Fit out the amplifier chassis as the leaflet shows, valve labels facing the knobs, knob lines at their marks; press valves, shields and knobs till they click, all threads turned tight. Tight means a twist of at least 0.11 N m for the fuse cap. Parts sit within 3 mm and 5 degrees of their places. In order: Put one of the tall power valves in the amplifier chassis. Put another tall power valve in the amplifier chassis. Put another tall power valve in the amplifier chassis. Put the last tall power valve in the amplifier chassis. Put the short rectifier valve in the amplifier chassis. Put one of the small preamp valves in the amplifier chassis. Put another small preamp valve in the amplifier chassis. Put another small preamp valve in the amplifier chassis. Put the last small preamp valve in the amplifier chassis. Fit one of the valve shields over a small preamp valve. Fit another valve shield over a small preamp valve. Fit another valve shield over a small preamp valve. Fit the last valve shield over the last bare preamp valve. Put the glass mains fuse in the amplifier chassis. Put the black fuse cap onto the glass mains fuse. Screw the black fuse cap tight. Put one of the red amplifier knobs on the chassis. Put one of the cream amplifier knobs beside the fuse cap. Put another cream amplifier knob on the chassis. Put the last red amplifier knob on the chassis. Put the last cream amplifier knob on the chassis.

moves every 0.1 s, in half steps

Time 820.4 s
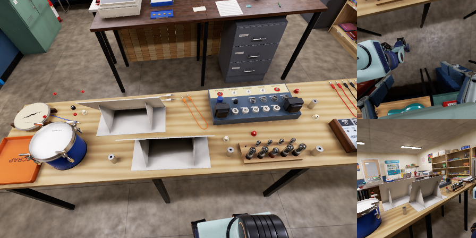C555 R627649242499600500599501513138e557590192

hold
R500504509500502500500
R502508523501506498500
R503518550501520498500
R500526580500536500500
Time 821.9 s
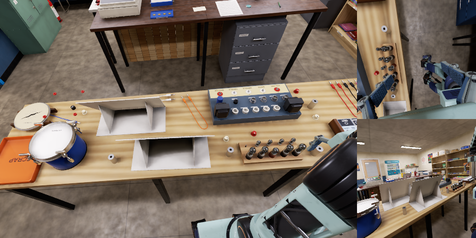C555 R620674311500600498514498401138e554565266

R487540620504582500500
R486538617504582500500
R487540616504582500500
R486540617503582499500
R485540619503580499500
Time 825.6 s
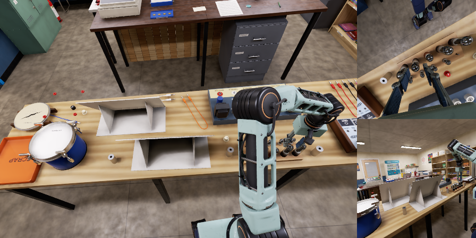C555 R620703347500600500402500521044e544596324

R504554500
R503548499
R502532501
R503516499
R500506500
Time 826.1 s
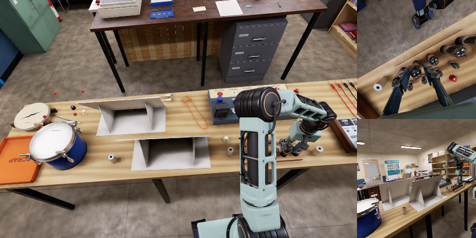C555 R621713347500600500402500521044e547600327

hold
R499500502500500500476
hold
R500500500
hold
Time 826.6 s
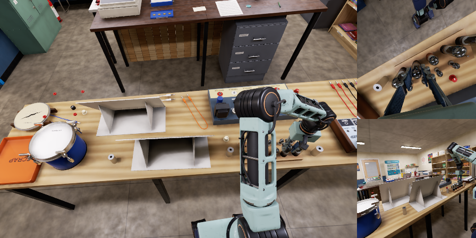C555 R621714347500600500402500521029e547600327

hold
hold
hold
hold
R500482500
R500462500e489488490
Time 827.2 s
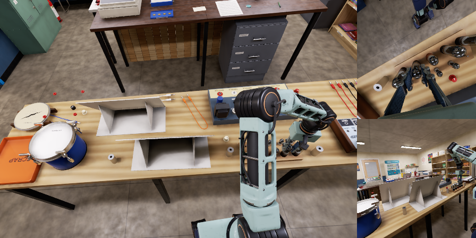C555 R621712347500600500402500521029e546600327

R497434501500498500500e483476481
R493414505500494500500e481466471
R483412523500484500500
R472426544499476502500
R465454572497474501500
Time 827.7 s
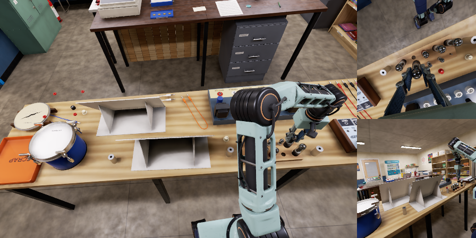C555 R618692352500600501401500510029e541592320

R464478594498476499500
R463494604500480500500
R465500605502482501500
R468502604502482501500
R468504604502482501500e510544534
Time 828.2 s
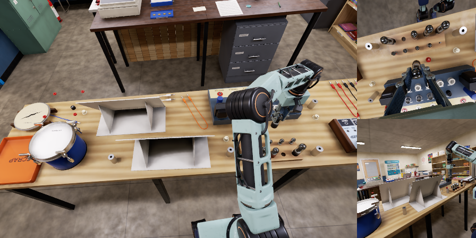C555 R608689379500600499400500490029e540600327

R467504606502480501500e515548534
R465502605504478502500e522550533
R468504600504478502500
R469510594503478499500
R475514570503486499500
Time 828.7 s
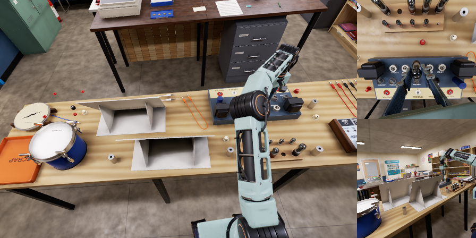C555 R599690407500600499404500471029e547615336

R484514543
R495508520504498502500
hold
hold
hold
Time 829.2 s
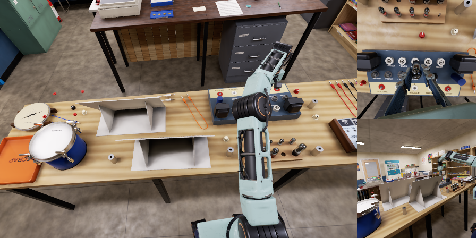C555 R598692412500600500405500468029e550619338

hold
R502506501500502500500
R504514502
R506520501500502500500
R506520501500504500500
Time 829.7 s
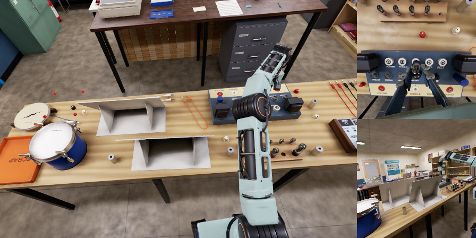C555 R598696413500600500405500470029e550620338

hold
R502502501
hold
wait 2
R498500499
R498502499
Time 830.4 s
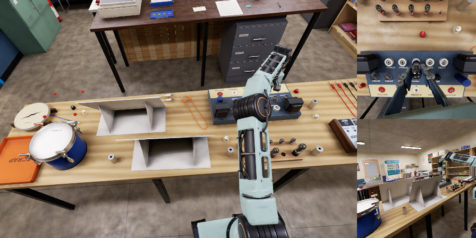C555 R599696413500600500404500471029e551621339

R500506500
R500510500
R500512500
R500512500
R498512499
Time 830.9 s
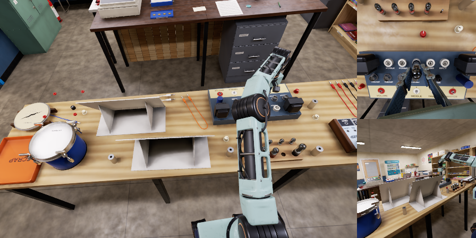C555 R599699413500600500404501471029e550621339

R498512499
R498512499
R497512501
R497512501
R497516501
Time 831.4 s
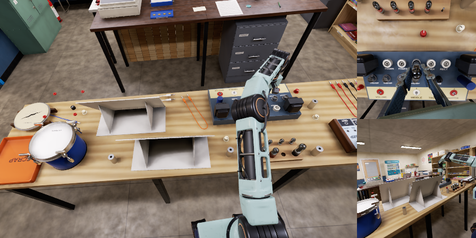C555 R599701412501600501404501471029e550622339

R498522499
R498526499
R497530501
R497536501
R496538500
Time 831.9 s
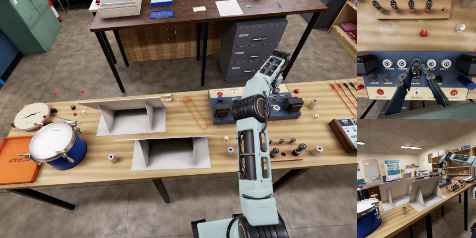C555 R599701413500600501404501471029e550622339

R501502503500500500500
hold
R499502502
hold
hold
hold
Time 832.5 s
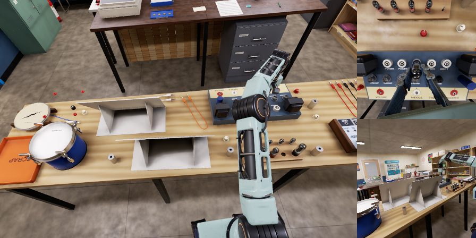C555 R599701413500600501404500471029e550622339

R499502502500500500513
hold
hold
hold
hold
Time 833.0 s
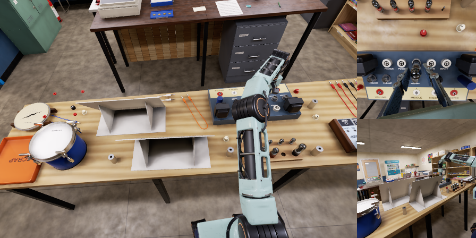C555 R599701413500600501404500471042e550622339

hold
hold
R500486500
R500470500
R500454496
R501448489500498500500
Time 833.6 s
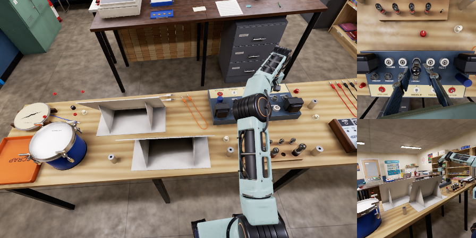C555 R599696413500600501404501471042e551620338

R497458465500492500500
R493478437500486500500
R490496413498482499500
R489508402498480499503e445438458
R489516397497480501500
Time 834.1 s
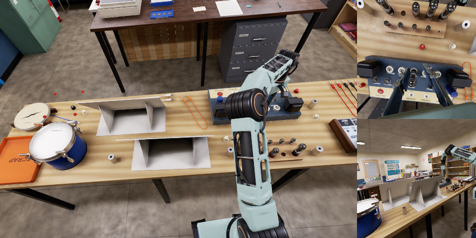C555 R597691395500600502409501458043e540604329

R488518399498482499500
R489520402498482499500
R489520402496480498500
R488520399496480500500
R488518399497480501500
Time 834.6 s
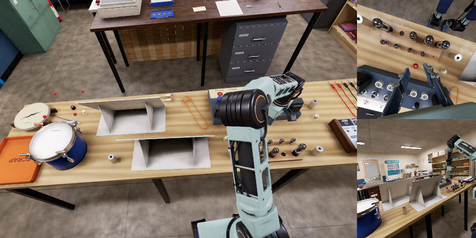C555 R594696368500600501418501443045e533589315

R491518403498482499500e493458450
R491516412498486499500e495466455
R492514434497490501500
R496510458
R499506484498498499500
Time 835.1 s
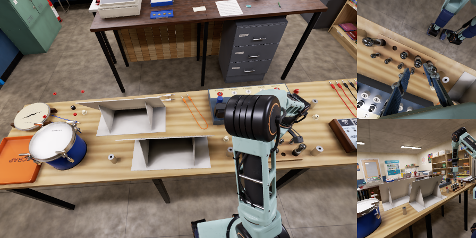C555 R592700347500600501425501434045e533580304

R500502496
R500500500
hold
hold
R500514496
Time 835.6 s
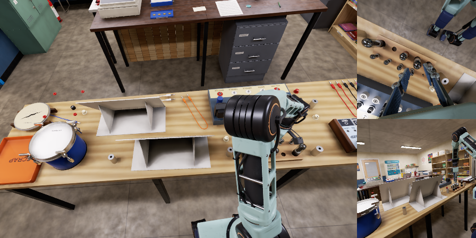C555 R591700347500600501426501433045e533580303

R500528491
R499546493
R499556497
R500552500
R502536501500500500500
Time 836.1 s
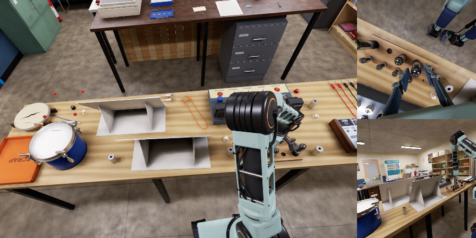C555 R591712346500600500426501433045e535584310

R500518500
hold
hold
R500500500500500500476
R500500500
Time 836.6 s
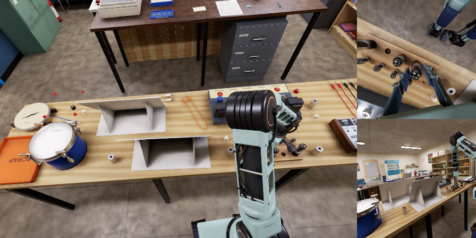C555 R591714345500600500426500433039e535585311

hold
hold
hold
hold
hold
R500500500500500500490
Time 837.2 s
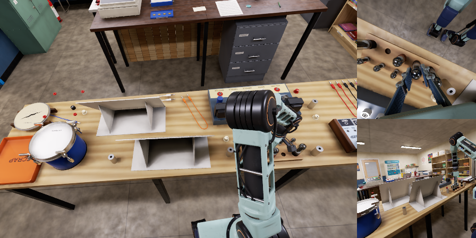C555 R591714345500600500426500433029e535585311

hold
hold
hold
hold
R500484500
R500466500
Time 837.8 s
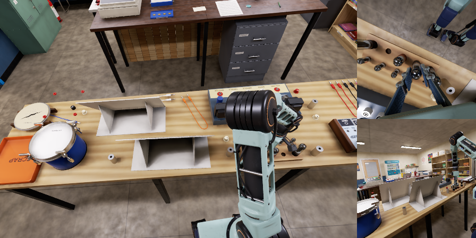C555 R591712346500600500426500433029e535585311

R502438505
R507420514500504500500
R511420538500510500500
R511438565499514502500
R507462588497516501500
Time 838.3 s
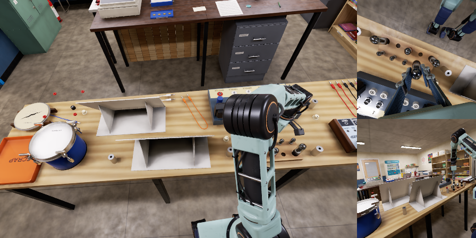C555 R593694356500600500421500439029e533581306

R499482599500518500500
R488492603503516499500e490550557
R481496604503514499500
R476502602502514501500
R471504603502514501500
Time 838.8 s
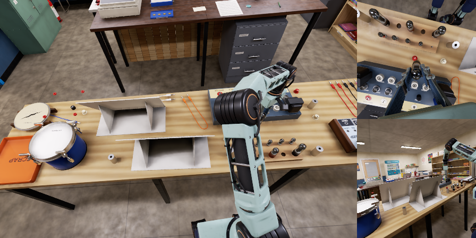C555 R589692383500600499413500451029e531595321

R472504600503514499500
R470506599503516499500
R478510596502520501500
R485514592504524502500
R497516567504518502500
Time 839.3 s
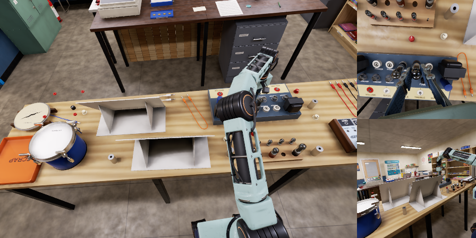C555 R584695409500600499405500467029e537612334

R503512541504512502500
R505506518
hold
hold
hold
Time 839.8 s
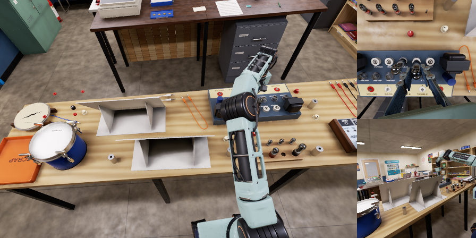C555 R584696412500600501404500471029e540616337

hold
R500502500
R501506498
R501512498
R501512498
R500512500
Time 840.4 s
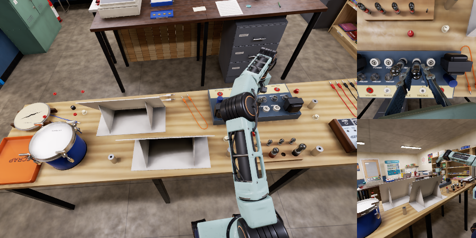C555 R584698412500600500404500471029e540617337

R498510499
R500510500
R499512502501500498500
R499512502
R500510500
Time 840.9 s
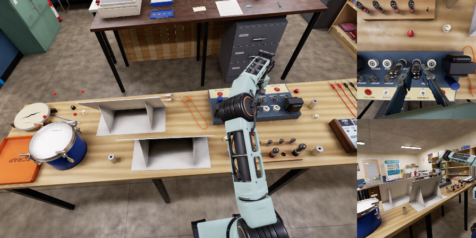C555 R584701412501600500404501471029e539618337

R500510500
R499514502
R499518502
R501524503
R501528503
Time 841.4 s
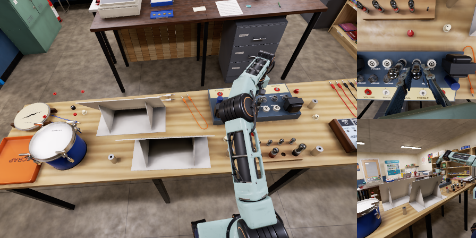C555 R584702412501600501404501471029e539618337

R501532503
R499536502e490516506
R501504503500500500500
hold
hold
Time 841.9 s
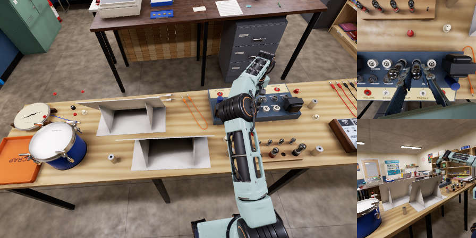C555 R584702412500600500404500471029e539619337

hold
hold
hold
R500500500
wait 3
R500502500500500500513
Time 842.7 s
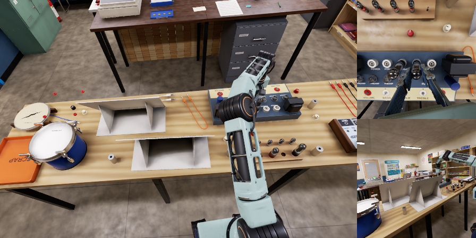C555 R584702412500600500404500471029e539619337

hold
hold
R500500500
hold
hold
R500486500
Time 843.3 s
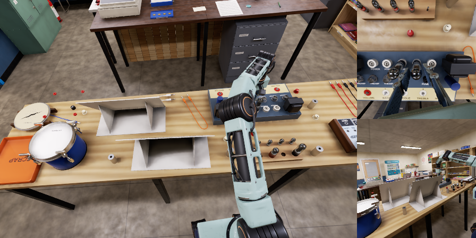C555 R584702412500600500404500471042e539619337

R500470500
R499450497
R497442492
R490454466500496500500
R485476438500490500500
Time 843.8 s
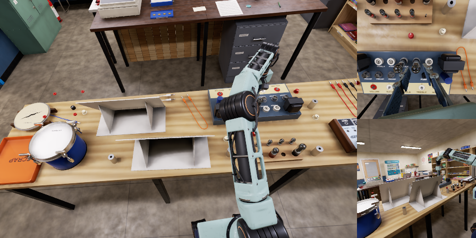C555 R583691409500600501405500470042e537612334

R483494414498488499500
R485508402498488499503e446440445
R489518397498488499500e455446445
R492520396498488499500e469448445
R495520395497488501500e478450445
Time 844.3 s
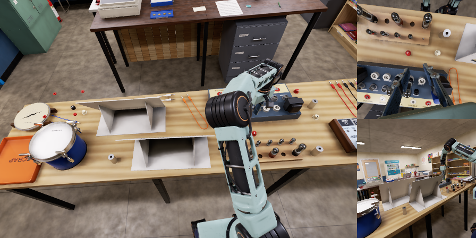C555 R580693383500600501409501459045e525595319

R494520397497488501500
R493520399498490499500
R491520398498490499500
R490518400498490499500
R492518410497492501500
